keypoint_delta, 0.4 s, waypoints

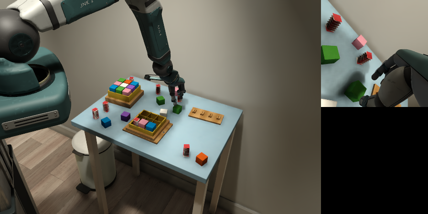R 90 676 990, 13 99 -8, 53 0 85, 25, tips 15 19 125, 15 75 126, 7 43 74. Base. Camera 743, 1 59 81, 100 -2 0

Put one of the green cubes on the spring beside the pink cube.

R502537499493502498500501505t500500500m500500500 B500500500
